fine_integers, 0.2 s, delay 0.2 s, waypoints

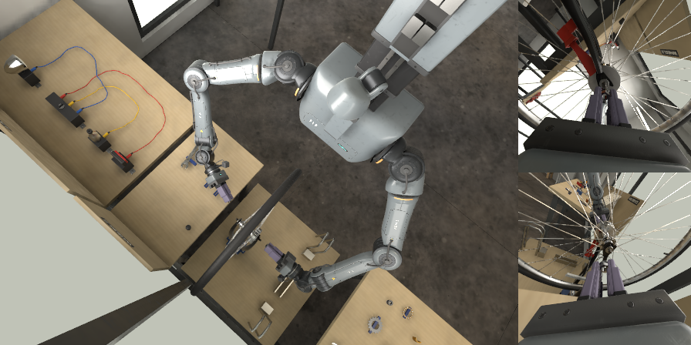R 434 -152 111, 29 94 -19, 69 -7 72, 14. L 473 119 101, 0 -100 0, 67 0 74, 14. Base. Camera 649 12 1458, -28 -10 -95, -66 75 11
43385,-15198,11057,-11103,-19308,-17983,1406,47295,11934,10109,14905,5742,-5760,1406,0,0,0

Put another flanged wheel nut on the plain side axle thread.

47041,-13653,11735,-5160,-19741,-19609,0,47327,11964,10115,14909,5737,-5758,0,2,-66,-1
